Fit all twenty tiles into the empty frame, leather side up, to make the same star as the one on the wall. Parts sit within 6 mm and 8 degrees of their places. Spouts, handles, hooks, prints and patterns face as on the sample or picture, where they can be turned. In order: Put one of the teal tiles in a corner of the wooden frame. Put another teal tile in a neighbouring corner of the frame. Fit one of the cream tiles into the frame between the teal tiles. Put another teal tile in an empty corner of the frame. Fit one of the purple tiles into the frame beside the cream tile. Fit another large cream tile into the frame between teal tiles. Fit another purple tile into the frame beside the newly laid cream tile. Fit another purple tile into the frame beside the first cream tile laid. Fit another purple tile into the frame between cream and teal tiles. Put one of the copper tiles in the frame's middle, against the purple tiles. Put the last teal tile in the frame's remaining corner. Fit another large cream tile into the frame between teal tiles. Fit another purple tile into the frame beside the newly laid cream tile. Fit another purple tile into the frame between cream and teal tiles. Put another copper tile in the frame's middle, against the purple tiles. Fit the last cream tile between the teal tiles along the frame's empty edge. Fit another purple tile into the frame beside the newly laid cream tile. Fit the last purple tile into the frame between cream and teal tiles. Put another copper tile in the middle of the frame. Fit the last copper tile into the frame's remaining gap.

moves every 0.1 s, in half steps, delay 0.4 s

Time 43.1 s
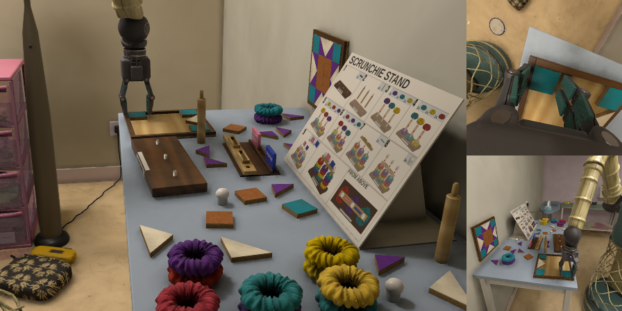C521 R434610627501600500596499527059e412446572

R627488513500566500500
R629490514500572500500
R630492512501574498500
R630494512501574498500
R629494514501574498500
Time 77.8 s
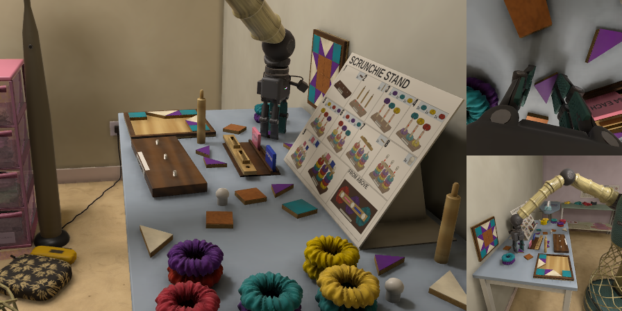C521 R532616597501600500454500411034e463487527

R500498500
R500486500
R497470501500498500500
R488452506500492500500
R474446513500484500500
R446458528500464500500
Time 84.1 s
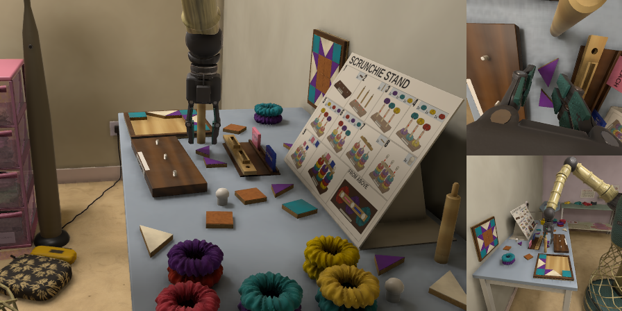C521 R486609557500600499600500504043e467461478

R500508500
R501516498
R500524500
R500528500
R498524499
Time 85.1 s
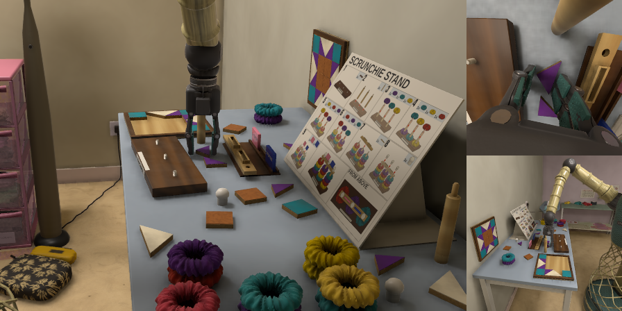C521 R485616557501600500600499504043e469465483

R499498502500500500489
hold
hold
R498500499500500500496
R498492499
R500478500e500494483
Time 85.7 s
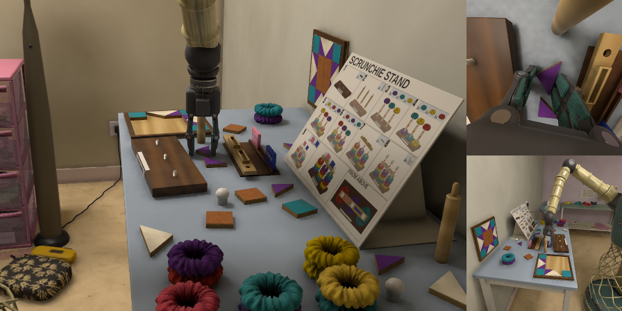C521 R486616557501600500600499504034e469465483

R493460503500498500500
R484446506500494500500
R459446518500486500500
R426460534500474500500
R409478554499464502500e482484541
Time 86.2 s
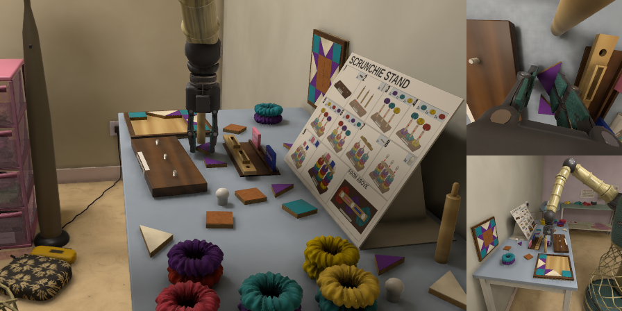C521 R485611557501600500600499504034e468463480

R412486578499458502500e488502555
R427490595500456500500e495516567
R442488608500456500500e497526571
R452488615502454501500e500534573
R459490620502454501500e499538575
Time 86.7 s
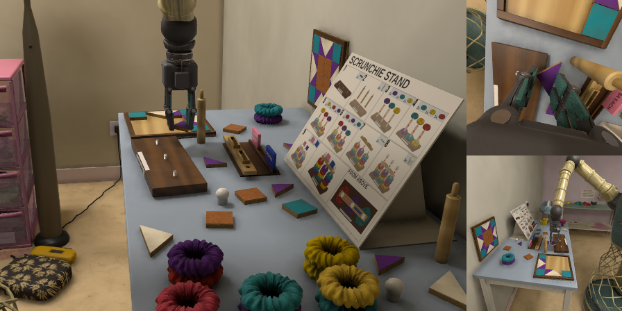C521 R469602567501600500596499527034e463456483

R463492623502456501500e496542580
R465496621502456501500e493546580
R469504612503458499500e494550576
R473514596503464499500e491548569
R482528568503474499500e493544556
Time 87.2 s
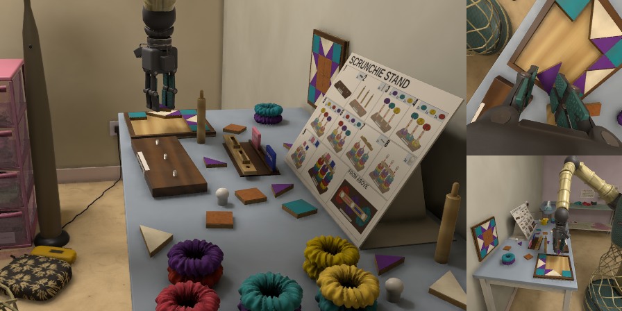C521 R453599602500600499573500568034e461466508

R491544535501484498500e501540537
R496548512500492500500
R501536503
R500520500
R500508500501500498500
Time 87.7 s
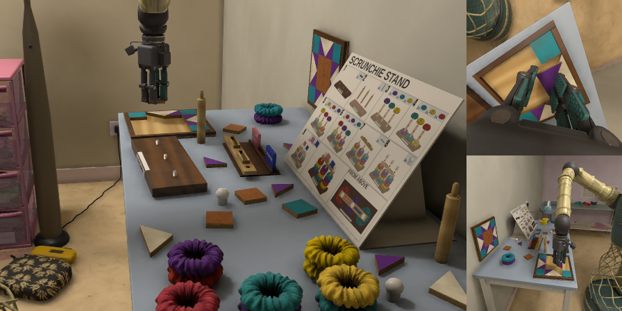C521 R447605624501600499550500587034e459479526

hold
R501500498
hold
hold
R499504497
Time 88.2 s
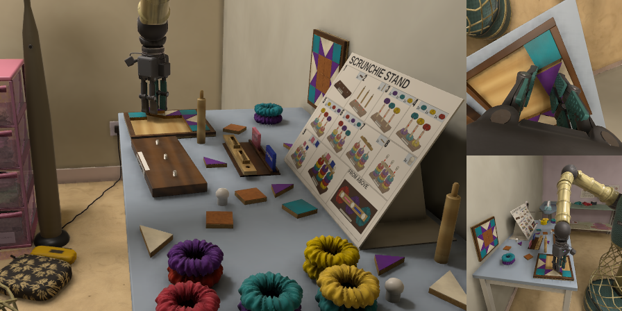C521 R447610624501600500549500587034e460482528

R498510499
R500514500
R500514500
R498508503
R495502507
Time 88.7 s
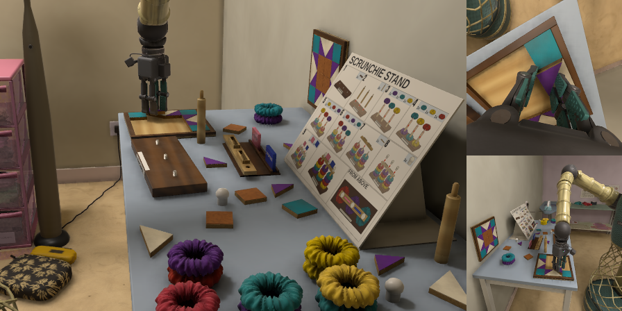C521 R447611624501600500549500587034e460482528

R495500507
R497500505
hold
hold
hold
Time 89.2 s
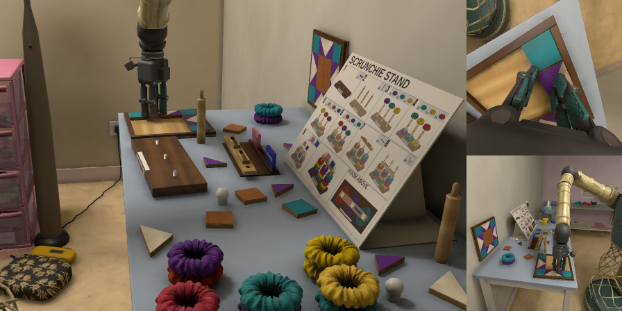C521 R446613625501600500549500587034e459483530

R500500500500500500527
hold
hold
hold
hold
hold
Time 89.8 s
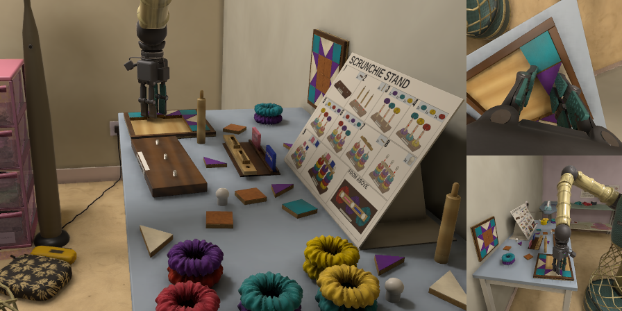C521 R446613625501600500549500587052e459483530

R498492499
R498478499
R509466497
R525460493
R554464486e523496460
R585478476500498500500
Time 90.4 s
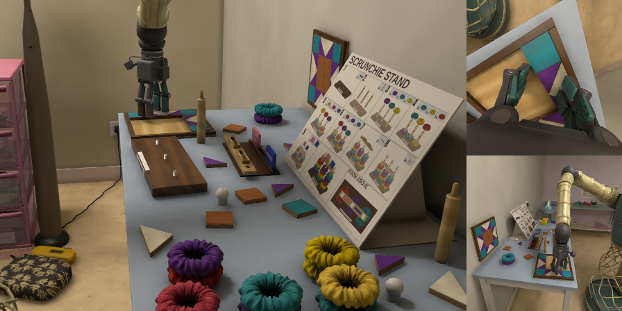C521 R446611625501600500549500587061e459482529

R608492467
R615498468500498500500
R616498466500498500500e537528450
R616500466500498500500e536532452
R614502465500498500500e530530460
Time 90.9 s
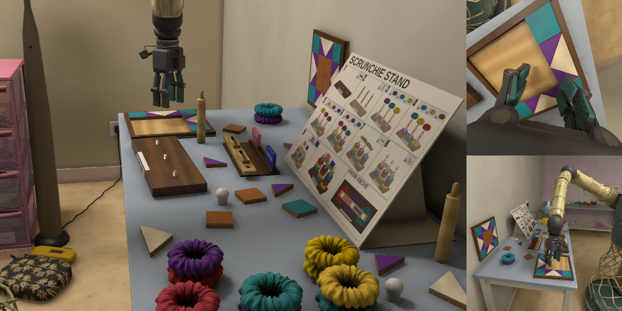C521 R464604620501600500548500588061e465481518

R608502470e526530467
R591508473
R570516480
R544524486
R516522494
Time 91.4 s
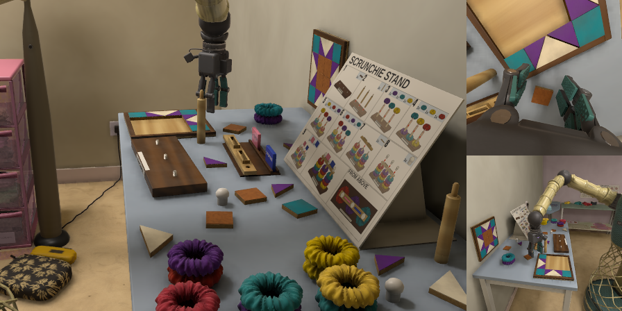C521 R493604611500600500547500588061e473488508

R500516500501498498500
hold
R498502503
hold
hold
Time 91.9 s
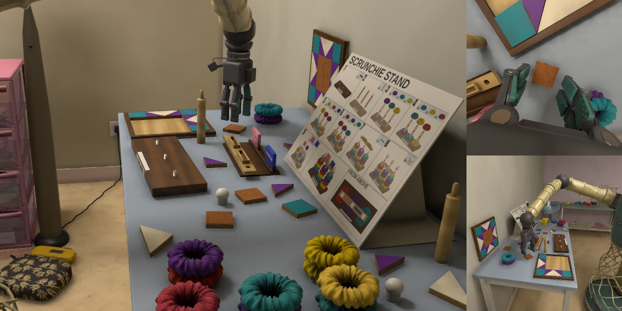C521 R506609607500600500547500588061e477495504

R498506499
R498516499
R500526500
R499528502
R499522502
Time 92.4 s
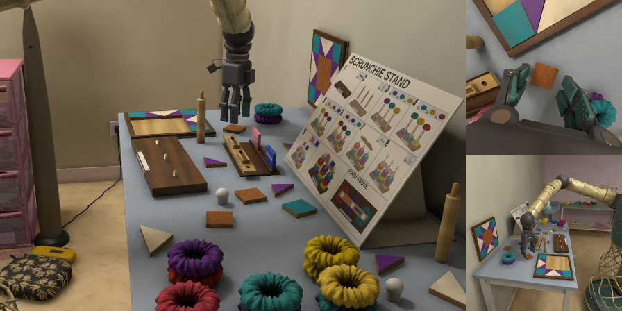C521 R506610607501600500546500589061e477495505

R500512500
R500506500
hold
hold
hold
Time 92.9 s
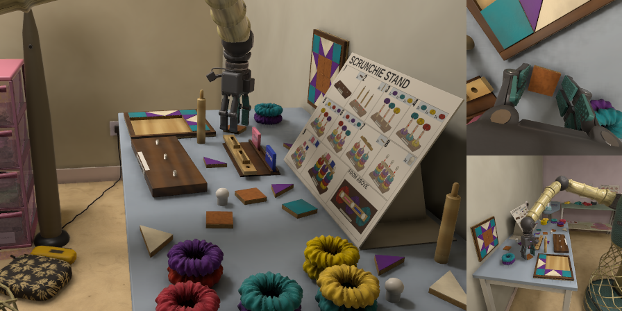C521 R506616607501600500546500589061e477499507

R500498500500500500486
hold
hold
hold
R498492499
R497478501498500499496e500492493
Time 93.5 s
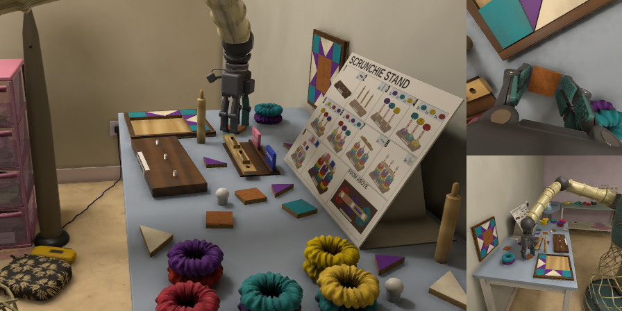C521 R506616607501600500546500589053e477499507

R493460503498504499500e497482493
R485446504500510500500
R459448513500524500500
R424466523500542500500
R396484530500552500500
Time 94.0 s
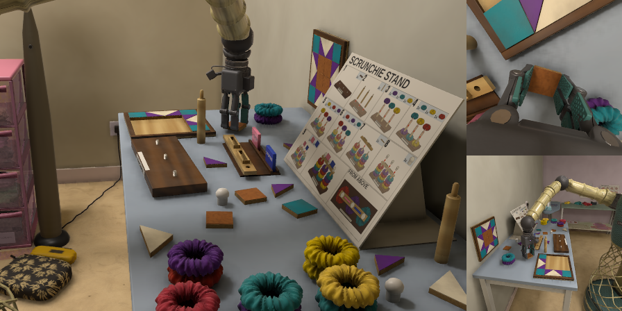C521 R505613608501600499546500589049e477498506

R385494532499558502500e457450548
R385500532499560502500e454456553
R389502530499558502500e450458555
R406508527500548500500e455470551
R432520521500534500500e468488543
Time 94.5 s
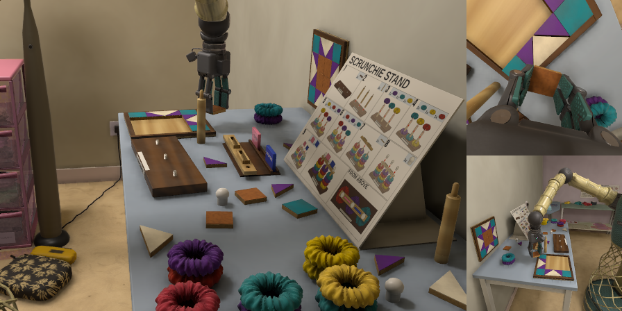C521 R484604614501600500578499563049e468482513

R459528513501520503500e483502532
R484528506e495510518
R497518501500502500500e501510506
R501506498e502504501
R500500500
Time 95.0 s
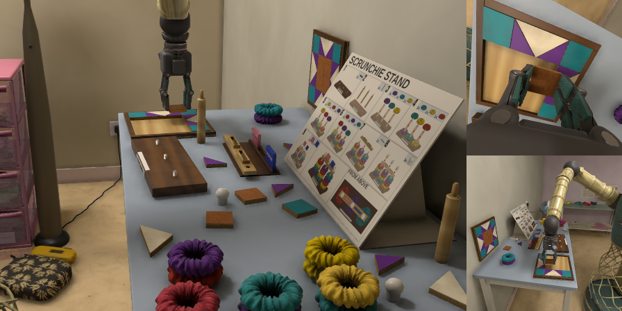C521 R462607621501600500596499529049e458475525

hold
hold
hold
hold
R501498498
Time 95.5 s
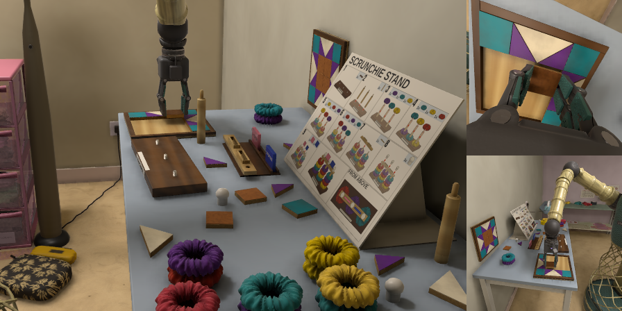C521 R461610621501600500596499527049e458477527

hold
hold
R500500500
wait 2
R500504500
R500510500
R500514500
R499514502
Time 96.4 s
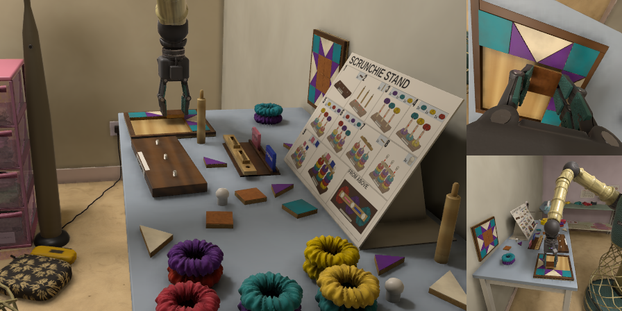C521 R461610621501600500596499527049e458477527

R501508503
R502502504
R504500505
R502500504
R501500503
